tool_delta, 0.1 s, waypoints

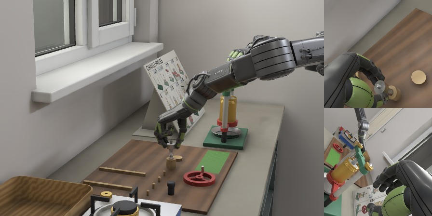R 303 381 2001, -44 80 -41, -36 -58 -73, 30, tips 15 25 124, 21 69 125, 4 70 125, -12 70 122, -28 72 109. L 40 501 1497, -1 100 0, 93 1 -37, 21, tips 15 -29 125, 23 -65 125, 6 -65 126, -10 -40 62, -21 -40 56. Base. Camera 588, 1 25 97, 100 -2 0

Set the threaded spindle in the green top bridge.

R500500500501500500501t500500500i500501500m500500500r500501500l500500500 L500500470501500501486t501491498i500504499m500505498r500500497l500500498 B500500500
